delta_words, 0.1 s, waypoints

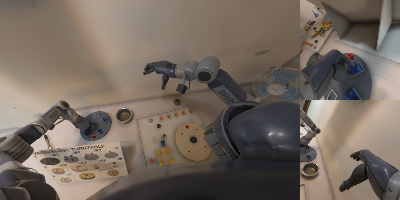R 22 366 355, -35 91 23, -77 -42 49, 96, tips 15 -12 123, 21 106 124, 4 106 125, -13 107 122, -28 104 102. L -457 731 206, -13 99 -5, -89 -10 44, 15, tips 15 -25 124, 15 -64 125, 7 -45 62, -10 -43 56, -22 -42 51. Base. Head -17 57. Camera 787, 0 84 54, 100 0 0

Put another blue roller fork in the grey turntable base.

R right 0 tipaway 0t500500500r500500500 L right 1 up 1 near 2 close 14t501484496i502515495m500500500r500500500l501501500 B500500500 E503499
